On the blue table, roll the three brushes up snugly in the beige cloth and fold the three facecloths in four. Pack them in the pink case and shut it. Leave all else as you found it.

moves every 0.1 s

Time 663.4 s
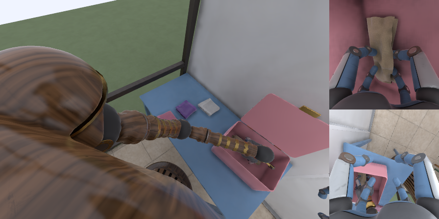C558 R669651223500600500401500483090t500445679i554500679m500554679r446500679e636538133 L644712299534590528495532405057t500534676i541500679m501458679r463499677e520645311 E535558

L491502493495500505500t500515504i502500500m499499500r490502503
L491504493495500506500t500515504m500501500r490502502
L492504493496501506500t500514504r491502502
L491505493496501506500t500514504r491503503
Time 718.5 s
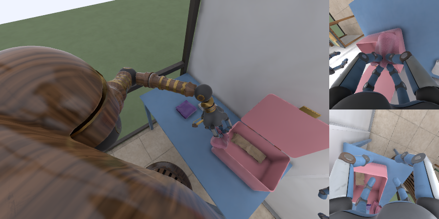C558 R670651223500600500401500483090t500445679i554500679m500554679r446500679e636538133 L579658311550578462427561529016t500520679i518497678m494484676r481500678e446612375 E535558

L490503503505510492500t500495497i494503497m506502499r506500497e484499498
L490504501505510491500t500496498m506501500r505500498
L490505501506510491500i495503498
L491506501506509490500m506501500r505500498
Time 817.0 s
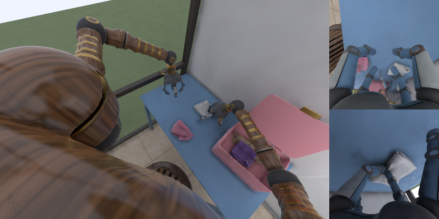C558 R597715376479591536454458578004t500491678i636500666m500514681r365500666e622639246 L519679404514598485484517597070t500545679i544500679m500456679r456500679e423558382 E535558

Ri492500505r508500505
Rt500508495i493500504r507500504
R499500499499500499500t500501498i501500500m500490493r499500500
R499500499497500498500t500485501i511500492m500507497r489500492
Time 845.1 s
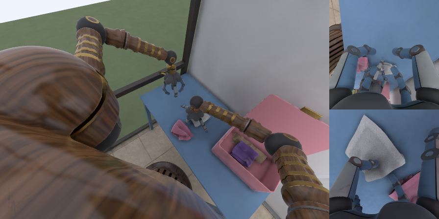C558 R559713360516598511421519441051t500465679i640500663m500535679r354500658e618617278 L519679404514598485484517597070t500545679i544500679m500456679r456500679e423558382 E535558

R500506498
R500504499
R500504499
Rt500499500
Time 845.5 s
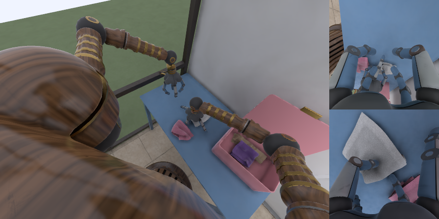C558 R559715360516598511421519441050t500465679i640500663m500535679r354500658e617618278 L519679404514598485484517597070t500545679i544500679m500456679r456500679e423558382 E535558

hold
hold
R502500500501500499500t500502500m500498500
R503500501503500497500t500504500m500496500
R504500501503500496500t500504500
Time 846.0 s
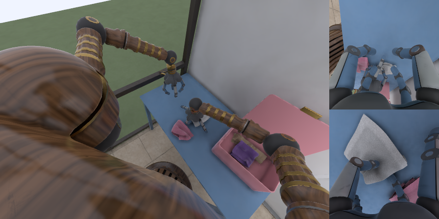C558 R560715360518597514422523442044t500468678i640500663m500531678r354500658e617618278 L519679404514598485484517597070t500545679i544500679m500456679r456500679e423558382 E535558

R504500501503500496500t500504501m500497501
R504499502504500495500t500504501m500497501
R504499502504500495500t500504500m500497501
R504499501504500495500t500505500m500497501
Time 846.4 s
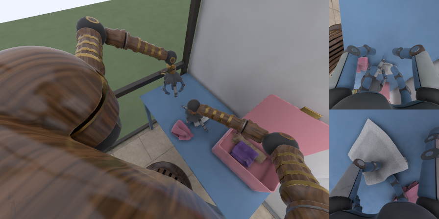C558 R561715362524595518423530443034t500474679i640500663m500527678r354500658e617618279 L519679404514598485484517597070t500545679i544500679m500456679r456500679e423558382 E535558

R504499501504500494500t500505500m500497501
R503499500504500495500t500504500m500497501
R502498500503500496500t500505500m500496501
R502498500502500497500t500505500m500496501
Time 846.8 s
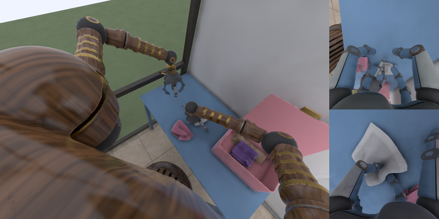C558 R562715362531592523426538445023t500480679i640500663m500522679r354500658e616617280 L519679404514598485484517597070t500545679i544500679m500456679r456500679e423558382 E535558

R501499499t500506500m500495500
Rt500506499m500494499
Rt500507499m500494499
Rt500507499m500494499
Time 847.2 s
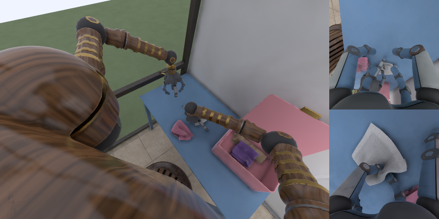C558 R562715362531592523426539445015t500484680i640500663m499518680r354500658e615617280 L519679404514598485484517597070t500545679i544500679m500456679r456500679e423558382 E535558

Rt500502499m500496499
Rt500507496i505500496m501490495r501500501
Rt500513493i501500499m501483491r505500504
Rt500517491i496500503m501478488r509500507
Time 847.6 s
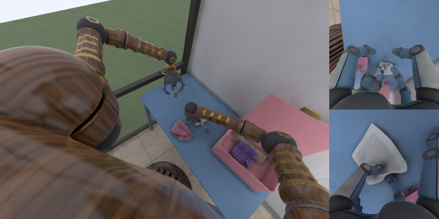C558 R562715362532592523426539445010t500486679i641500662m499515679r356500659e615617280 L519679404514598485484517597070t500545679i544500679m500456679r456500679e423558382 E535558

Ri493500506r508500506
Rt500514492i494500504r508500506
Ri496500503r508500506
R500498499i496500503r508500505
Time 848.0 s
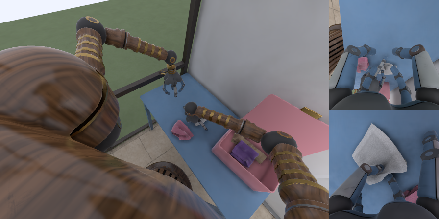C558 R563715362532592523426539445008t500487679i632500669m499514679r368500668e615617280 L519679404514598485484517597070t500545679i544500679m500456679r456500679e423558382 E535558

R500495499i495500503r508500505
R500492499i498500501r508500505
R500491499i499500500r508500505e501495503
R501490499i497500502r507500504
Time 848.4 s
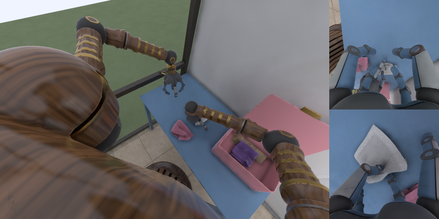C558 R562712363532592524426539445008t500487679i628500671m499514679r378500674e616616281 L519679404514598485484517597070t500545679i544500679m500456679r456500679e423558382 E535558

R501489499i495500503
R501489499i495500503
R503487500500500501500i498500501r502500501
R505485502499500501500i498500501
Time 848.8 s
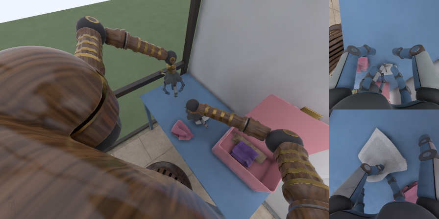C558 R563707363531592523426539445008t500487679i623500674m499514679r381500676e618614281 L519679404514598485484517597070t500545679i544500679m500456679r456500679e423558382 E535558

R505485502499500501500
R504485502r501500500
R504485502499500501500i498500501
R504485501r501500500
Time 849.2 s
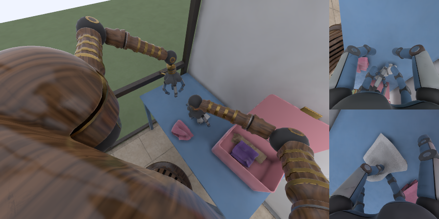C558 R565701364529593522426537444008t500487679i622500675m499514679r383500676e620611281 L519679404514598485484517597070t500545679i544500679m500456679r456500679e423558382 E535558

R505485501499500501500r502500501
R505484502i499500500
R505484503500500501500m501481488
R505484502499500501500i498500500
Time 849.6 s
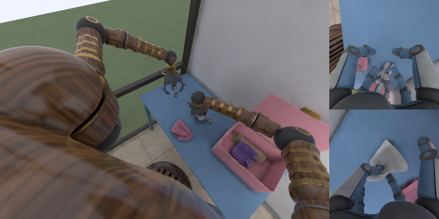C558 R567695366528594521425535444008t500487679i620500675m499514679r384500677e622608281 L519679404514598485484517597070t500545679i544500679m500456679r456500679e423558382 E535558

R506483502499500501500i497500501
R506483502499500502500i496500502
R505483501
R504483500499499501500
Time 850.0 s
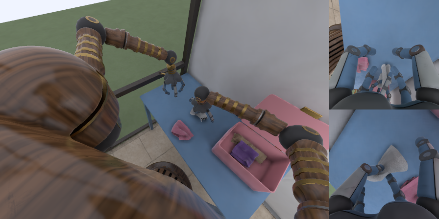C558 R569689367526595520425533443008t500488679i616500677m499514679r384500677e625604281 L519679404514598485484517597070t500545679i544500679m500456679r456500679e423558382 E535558

R502483498499498501500
R501482497500497501500
R500482496500497501500
R501483495499497501500
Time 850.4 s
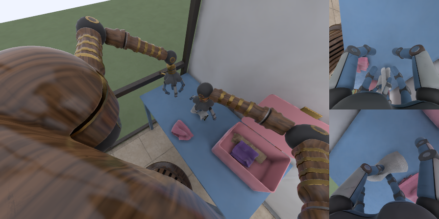C558 R570682366524595520427531440007t500488679i616500677m499514679r384500677e628601280 L519679404514598485484517597070t500545679i544500679m500456679r456500679e423558382 E535558

R501483495499497501500
R501482496499497501500
R501482496499497500500
R501485496499497500500
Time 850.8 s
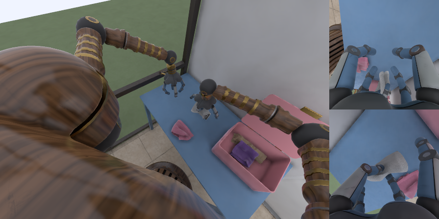C558 R570675365522595520430530436007t500488679i616500677m498515679r384500677e630597280 L519679404514598485484517597070t500545679i544500679m500456679r456500679e423558382 E535558

hold
R500497499
hold
hold
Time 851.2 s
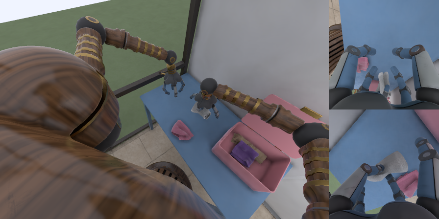C558 R570674365522596520430529435007t500488679i616500677m498515679r384500677e631596280 L519679404514598485484517597070t500545679i544500679m500456679r456500679e423558382 E535558

hold
hold
hold
hold
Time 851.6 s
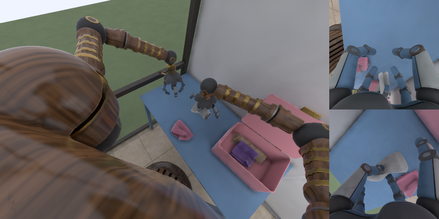C558 R570674365522596520430529435007t500488679i616500677m498515679r384500677e631596280 L519679404514598485484517597070t500545679i544500679m500456679r456500679e423558382 E535558

hold
hold
hold
hold
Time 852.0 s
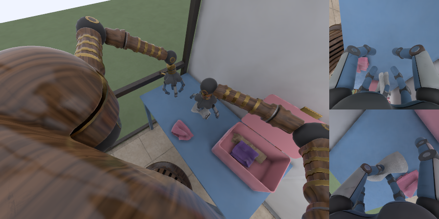C558 R570674365522596520430529435007t500488679i616500677m498515679r384500677e631596280 L519679404514598485484517597070t500545679i544500679m500456679r456500679e423558382 E535558

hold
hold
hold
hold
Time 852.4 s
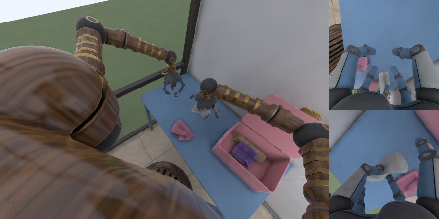C558 R570674365522596520430529435007t500488679i616500677m498515679r384500677e631596280 L519679404514598485484517597070t500545679i544500679m500456679r456500679e423558382 E535558

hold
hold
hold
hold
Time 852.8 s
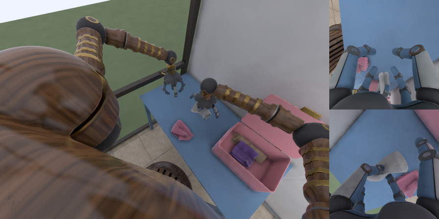C558 R570674365522596520430529435007t500488679i616500677m498515679r384500677e631596280 L519679404514598485484517597070t500545679i544500679m500456679r456500679e423558382 E535558

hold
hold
R502497495499494501500
R504496493498487501500
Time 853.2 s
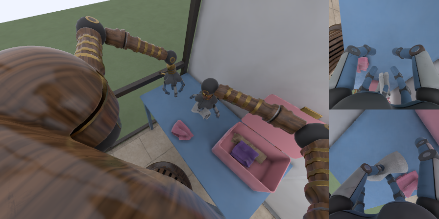C559 R571673364520596520434528430007t500488679i616500677m498515679r384500677e632596279 L519679404514598485484517597070t500545679i544500679m500456679r456500679e423558382 E535558

R505496492498484501500
R504497491498485501500
R505496492497485501500
R504496493497485502500
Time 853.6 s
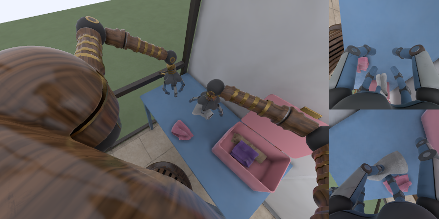C558 R572673361514597520452525415007t500488679i616500677m497515679r384500677e636592275 L519679404514598485484517597070t500545679i544500679m500456679r456500679e423558382 E535558

R505496493497485501500
R504497492497485501500
R505496492498485501500
R505496492498485501500
